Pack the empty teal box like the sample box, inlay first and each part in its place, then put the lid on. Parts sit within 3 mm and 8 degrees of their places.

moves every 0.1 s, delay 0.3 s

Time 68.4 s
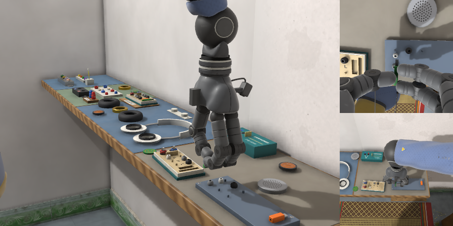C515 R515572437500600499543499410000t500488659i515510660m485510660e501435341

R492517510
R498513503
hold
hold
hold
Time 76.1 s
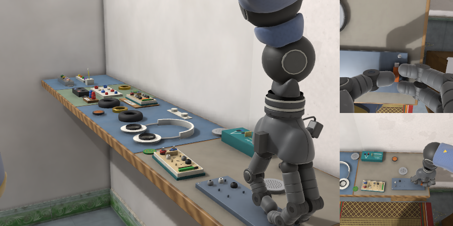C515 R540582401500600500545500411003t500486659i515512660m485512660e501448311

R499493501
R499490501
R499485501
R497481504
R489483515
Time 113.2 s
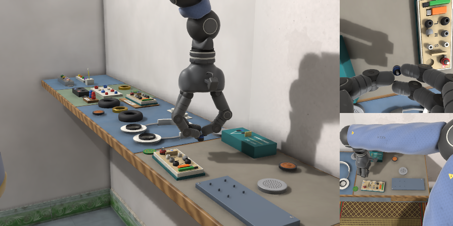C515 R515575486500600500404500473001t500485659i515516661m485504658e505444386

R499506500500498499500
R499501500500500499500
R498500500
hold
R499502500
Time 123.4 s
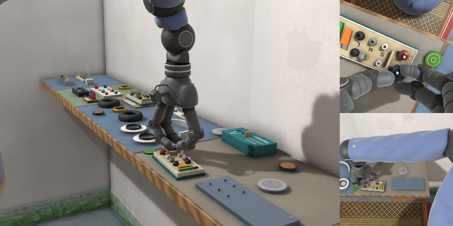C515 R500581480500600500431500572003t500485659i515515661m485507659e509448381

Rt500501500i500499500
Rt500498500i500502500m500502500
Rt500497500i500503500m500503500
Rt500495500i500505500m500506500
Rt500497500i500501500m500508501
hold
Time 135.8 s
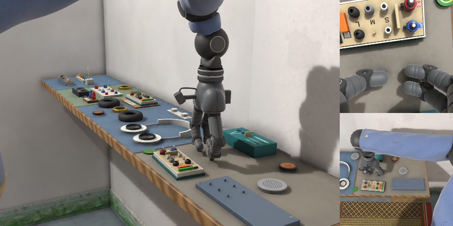C515 R519584478500600500479500598023t500476658i515522660m485522660e516462377

hold
hold
hold
R500501501
R501501501
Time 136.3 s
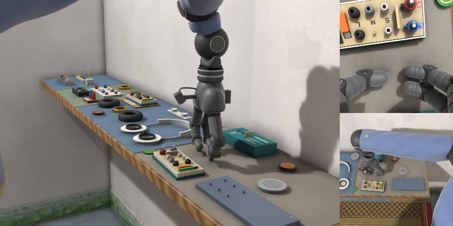C515 R519584478500600500479500598023t500476659i515522660m485522660e516462376

R501501501
R502501501
Rt500499500
R501500501
R501500501
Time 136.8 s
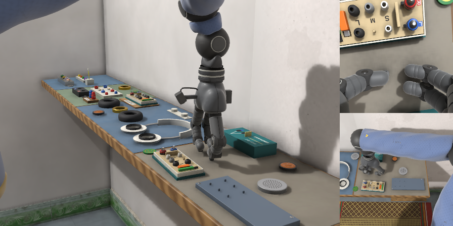C515 R519584479500600500479500598023t500476659i515522660m485522660e516462377

R502500501
R502501501
R501501501
R501500501
R501500501t500501500
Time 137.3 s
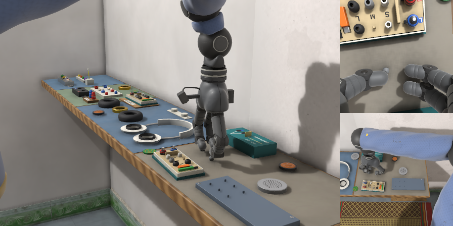C515 R521584479500600500479500598024t500475659i515522660m485522660e516462377

R502500501
R502501501
R502501501
hold
R501500501
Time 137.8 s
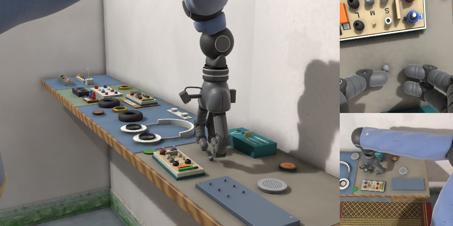C515 R522583479500600500479500598023t500476658i515522660m485522660e516462377

R502500501
R502496501
R500491500
R499487500
R499486500
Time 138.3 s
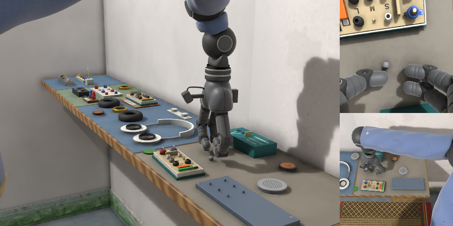C515 R523583480500600500479500598023t500476658i515522660m485522660e516462377

R499491501
hold
hold
hold
R503502491500498499500t500505500i500495500m500495500
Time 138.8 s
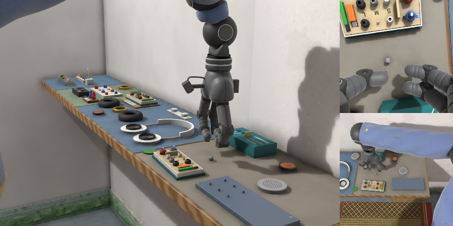C515 R523578479500600500479500598023t500476658i515522660m485522660e515459376

R506503484501497499500e501497484
R505502487501498500500i500495500m500495500
R502500496t500500499i500499500m500499500
Rt500501499i500498499m500498499
Rt500499500i500499500m500499500
R498501501
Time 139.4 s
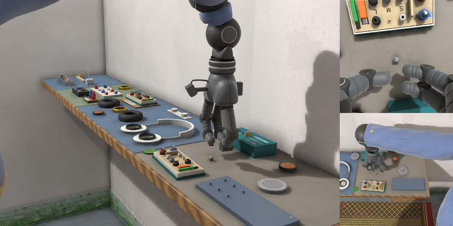C515 R525578475500600501476499597014t500481658i515518660m485518660e515458372

R493503503500499500500i500501500m500501500
R488505506500498500500t500497500i500504500m500504500
R486506507499496500500t500496500i500506500m500506500
R486506507499496500500
R489508506500497500500
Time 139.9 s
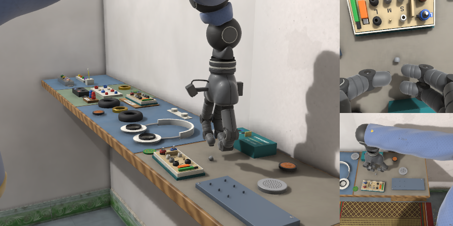C515 R524579475500600501476499597014t500480658i515517660m485517660e515458372

R493510504
R496507502
R498503501
hold
hold
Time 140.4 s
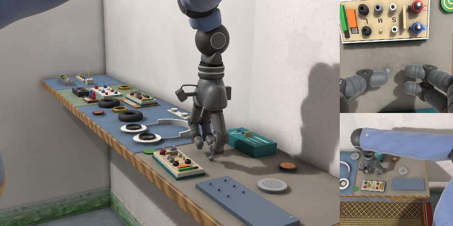C515 R519582478500600500471500596023t500477658i515522660m485522660e515460376

hold
R499502501
hold
R499502501
R499502500
R499502500
hold
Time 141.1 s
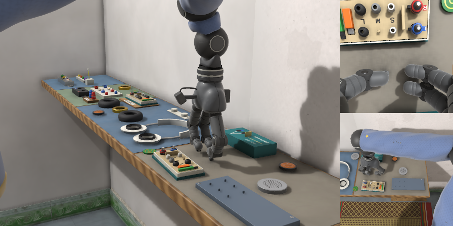C515 R519583478500600500471500596023t500476658i515523660m485522660e516461376

R499502501t500499501
hold
R499500500
R499500500
hold
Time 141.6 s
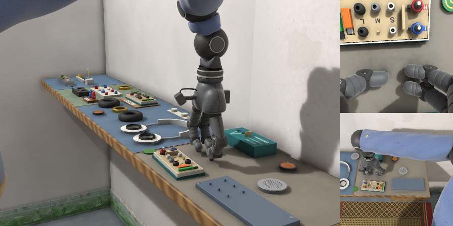C515 R518584478500600500471500596023t500476658i515523660m485522660e516461376

hold
hold
hold
R500501500
R500502501
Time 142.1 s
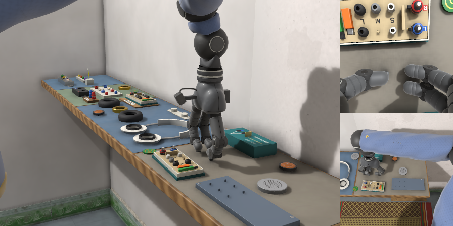C515 R518584478500600500471500596024t500476659i515523660m485522660e516461376

R501502501
R501502501
R501501501
R501501501
R502501501
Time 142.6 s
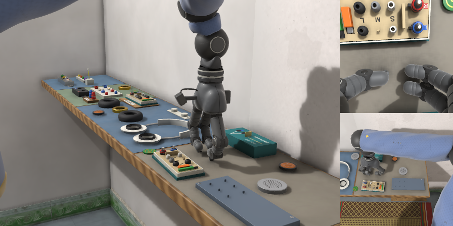C515 R519584478500600500471500596024t500476658i515523660m485522660e516462376

R502501501
R502501501
R501501501t500499501
R500501501
hold
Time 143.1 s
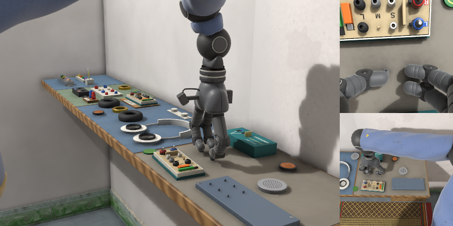C515 R520584479500600500471500596024t500476658i515523660m485522660e516462376

hold
hold
R501501501
hold
R501501501
R501501501
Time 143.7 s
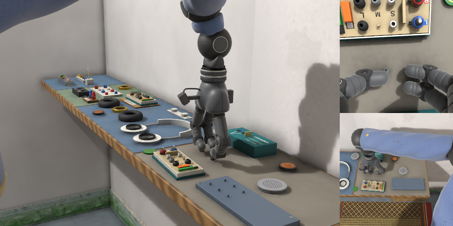C515 R520584479500600500471500596024t500476659i515523660m485522660e516462377

R502500501
R502501501
R502501501
R501501501t500500501
R501500501
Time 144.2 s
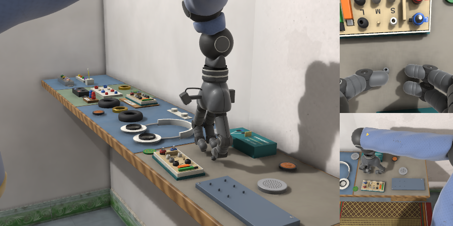C515 R522584479500600500471500596024t500476659i515523660m485522660e516462377

R501500501
R502501501
R501500501t500500499
R500496501
R500491501
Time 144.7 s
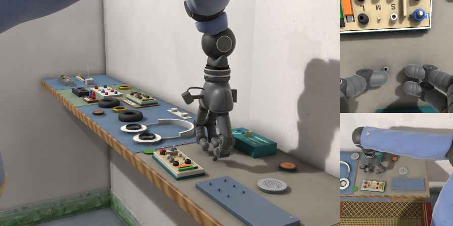C515 R523584480500600500471500596024t500476660i515523660m485522660e516462377

R500487501
R499486500
R499491500
hold
R499501501
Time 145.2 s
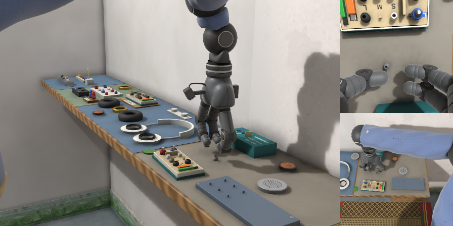C515 R524580480500600500471500596024t500476659i515523660m485522660e515460377

hold
R499501500500498500500t500504500i500496500m500496500
R501501492500493499500t500505500i500495500m500495500
R504502485500489499500e498493488
R503501488500492500500t500499500i500499500m500499500
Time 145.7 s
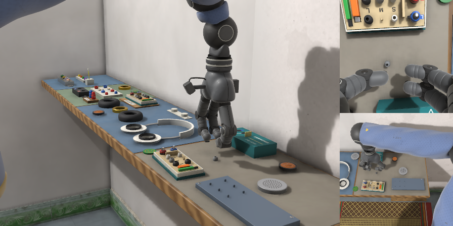C515 R524578480500600500470500596024t500476659i515523660m485522660e515459376

Rt500501499i500499499m500499499
Rt500502500i500498500m500498500
Rt500501500i500499500m500499500
R499502500t500502499i500498500m500498500
R499507500t500501500i500499500m500500501
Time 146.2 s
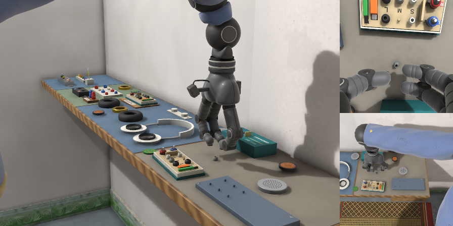C515 R525578475500600500460500592015t500480658i515518660m485518659e514457373

R499511500t500502499i500498499m500499499
R499513500t500500501i500499500m500499500
R499513501i500500501m500500501
R499512501500499500500i500501501m500500501
R499509501
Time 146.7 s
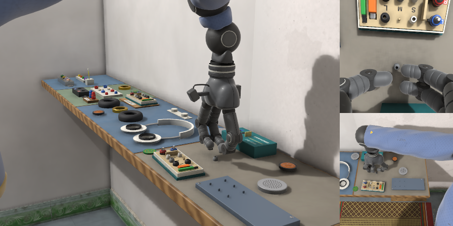C515 R525581475500600500460500592011t500482658i515516659m485516660e515459373

R499505500
hold
hold
hold
hold
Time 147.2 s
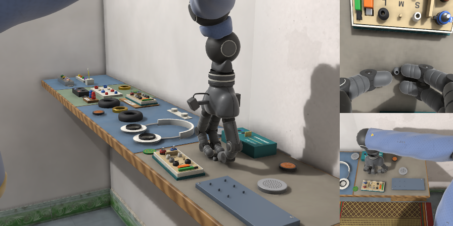C515 R525586475500600500459500591012t500482659i515516660m485516660e516462374

R500500501
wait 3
Rt500505500i500495500m500495500
hold
Rt500505500i500495500m500495500
Rt500504500i500495500m500494500
Rt500499500i500499500m500498500
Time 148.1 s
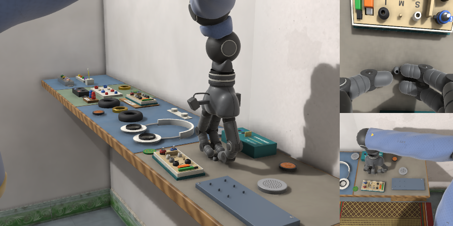C515 R525586475500600500459500591008t500484659i515515660m485514660e516462374

Rt500501498i500498498m500499499
Rt500502497i500497497m500500498
Rt500502498i500498498
Rt500503499i500496499m500498500
Rm500499500
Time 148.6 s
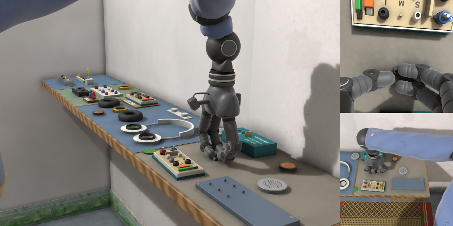C515 R525586475500600500459500591002t500486659i515512660m485509660e516462374

hold
Ri500496498
Rt500503499m500499500
hold
R499500500
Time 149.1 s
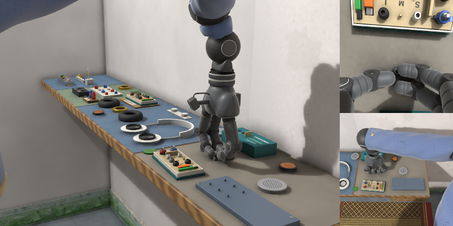C515 R525585475500600500459500591001t500487658i515512661m485508659e516462374

R499498500
R499496501
R499494501
R499492501
R499488500
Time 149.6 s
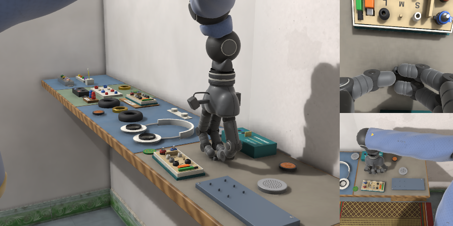C515 R525585475500600500459500591000t500487659i515512661m485507659e516462374

R498483500e494487498
R489481496500496500500
R475483491500489500500
R464490486500482500500
R459497485499479500500
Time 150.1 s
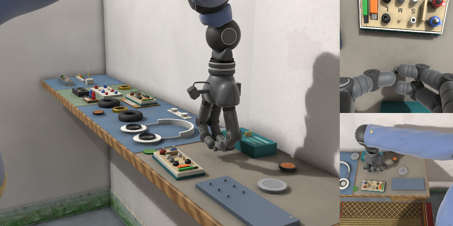C515 R524578475500600500459500591000t500487659i515512661m485507659e515458373

R465505487499482500500e497492493
R477513492500488500500e500499497
R489514496500494501500
hold
R499502500
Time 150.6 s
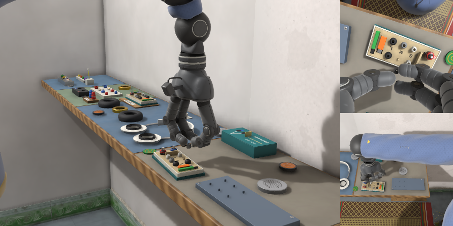C515 R507576468501600500433501575000t500487659i515512661m485507659e512451367

hold
hold
R499502501
R498503502
R498505502
R499505501
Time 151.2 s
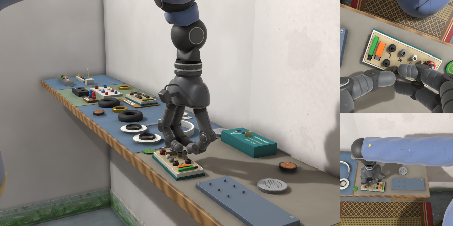C515 R506578467500600500431500573000t500487659i515512661m485507659e512452367

R500505500
R500505500
R499504501
hold
hold
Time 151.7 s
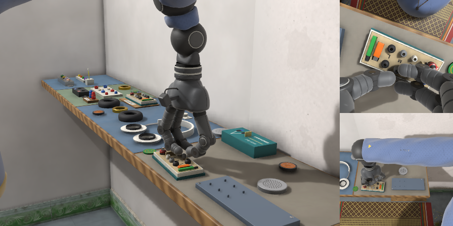C515 R505581467500600500431500573000t500487659i515512661m485507659e513453367

hold
hold
hold
hold
hold
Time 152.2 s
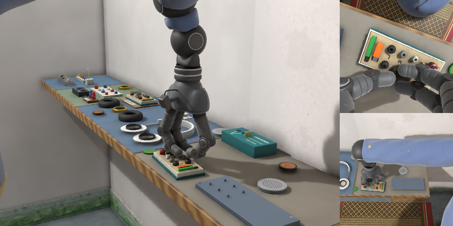C515 R505581468500600500431500573000t500487659i515512661m485507659e513454368

hold
Rt500501499i500497499
Rt500500499i500499500
Rt500498500i500502500m500502500
Rt500497500i500503500m500503500
Rt500497500i500504500m500504500
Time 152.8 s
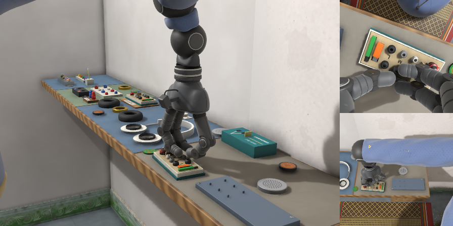C515 R505581468500600500431500573000t500487659i515512661m485507659e513454368

Ri500502500m500505501
Rm500504501
Ri500500499m500503501
R499496500
R499488500
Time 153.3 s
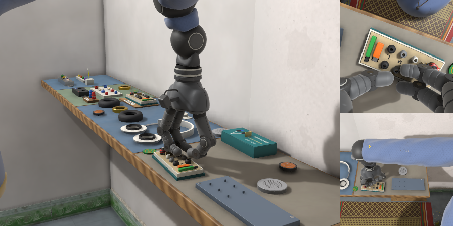C515 R505581468500600500431500573007t500484659i515515661m485511659e513454368

R501481502500506500500t500496500i500504500m500505500
R504478504500517500500
R507480505500523500500t500497500i500503500e496492499
R509483506499522500500e497494502
R508489505499516500500e498497503
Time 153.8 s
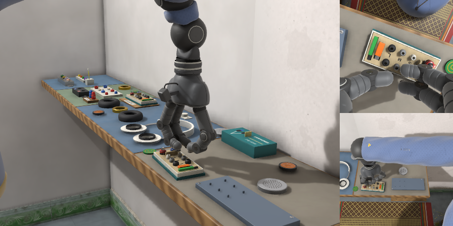C515 R506576468500600500433500575009t500483658i515516660m485515660e512452366

R504496503
hold
hold
R509500508
R520500516
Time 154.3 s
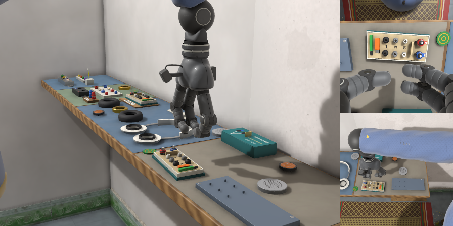C515 R510569470500600500460500592016t500480658i515518660m485518660e511449366

R530501525
R537501530500499499500
R542500534e498505534
R544500534501498499500e496504537
R542501533
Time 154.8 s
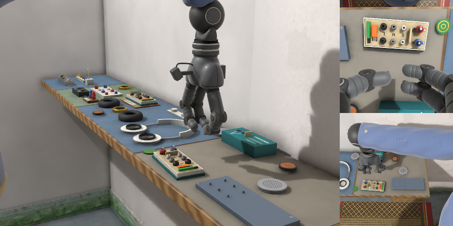C515 R517569475500600500460500591016t500480658i515518660m485518660e511451372

R538501530
R530502524500499499500
R520503517
R510503509
hold
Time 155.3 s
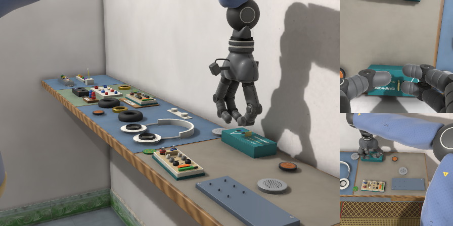C515 R539569492499600500458500591016t500480658i515518660m485518660e510454391

hold
hold
R500507501
R502515501
R502519501
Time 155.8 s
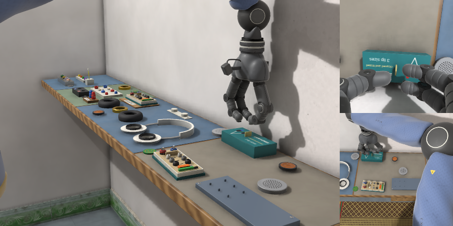C515 R545569497500600500457500590016t500480658i515518660m485518660e509456397

R501518500
R500514500e503507500
R499511500e501504501
hold
hold
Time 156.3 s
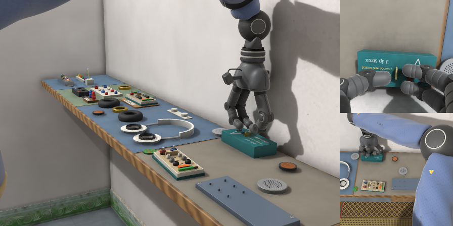C515 R546576497500600500457500590016t500480658i515518660m485518660e511461398

hold
Rt500506500i500495500m500495500
hold
Ri500495500m500495500
Rt500504500i500495500m500495500
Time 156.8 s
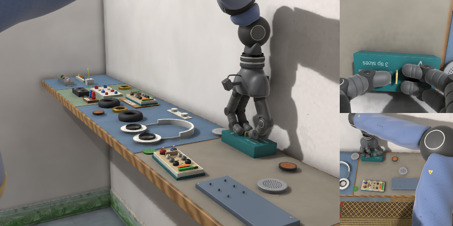C515 R546579497500600500457500590015t500480658i515518660m485518660e511461398

Ri500495500m500495500
Rt500503500i500495500m500495500
Rt500504500i500495500m500495500
Rt500500499i500499499m500499499
Rt500502498i500498498m500498498
